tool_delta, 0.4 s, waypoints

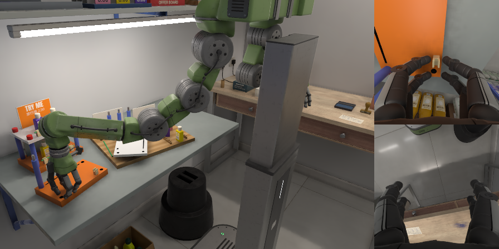R 642 550 1479, 0 100 0, -60 0 80, 126, tips 18 -74 147, 18 74 147, -18 74 147, -18 -74 147. L -410 632 756, -3 100 -2, 89 1 -46, 21, tips 18 18 146, 18 -19 147, -18 -18 146, -18 18 146. Base. Camera 677, 1 44 90, 100 -2 0

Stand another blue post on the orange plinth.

R500500500m500500500r500500500 L507496461500500500511t500506500i500495500m500494500r500506500 B500500500
